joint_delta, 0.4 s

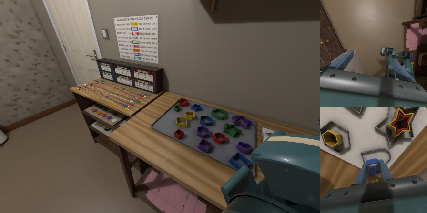R joints 94 113 -97 41 -89 87 -143, 19 -813 68, 0 0 -100, 94 -33 0, 33. L joints 8 113 13 105 118 -103 19, 332 434 296, 0 0 -100, 0 -100 0, 110. Torso joints 327. Base. Head -32 33. Camera 105 -47 475, 71 -44 -55, -53 -85 0

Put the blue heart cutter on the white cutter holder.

R550490422481511468497492 B500500500
